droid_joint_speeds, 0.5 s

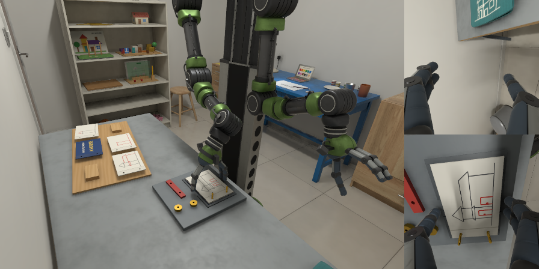R joints -61 25 60 -39 -77 -99, 405 235 42, 0 1 -100, -97 23 0, 117, tips 0 -67 145, 12 66 147, -12 67 146. L joints 67 -4 119 0 -101 -1, 269 664 198, 33 74 -58, -24 -53 -81, 120, tips 0 69 146, 12 -68 147, -12 -68 147. Torso joints 689. Base. Camera 958 701 611, -66 -60 -46, -68 73 2

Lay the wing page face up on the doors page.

[0.30, -0.33, 0.63, 0.08, -0.09, -0.38, 0.04, 0.000, 0.000, 0.000, 0.000, 0.000, 0.000, 0.000, 0.000, 0.000, 0.00, 0.00, 0.00, 0.00, 0.00, 0.00, 0.05, 0.000, 0.000, 0.000, 0.000, 0.000, 0.000, 0.000, 0.000, 0.000, 0.000, 0.000, 0.000, 0.000]
